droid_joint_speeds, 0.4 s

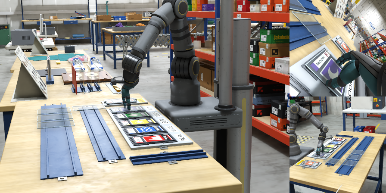R joints -43 9 -13 129 -31 68 137, 326 49 21, -5 0 -100, 0 -100 0, 57, tips 13 3 104, 18 73 106, 4 74 106. Torso joints 498. Base. Camera 642 1800 423, -21 -96 -20, -97 22 -2

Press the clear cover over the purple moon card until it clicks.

[0.07, -0.02, -0.06, -0.14, -0.04, 0.07, -0.15, 0.00, -0.001, -0.031, -0.002, -0.002, 0.020, -0.003, -0.002, 0.043, -0.002, 0.002, 0.000, 0.000, 0.000]
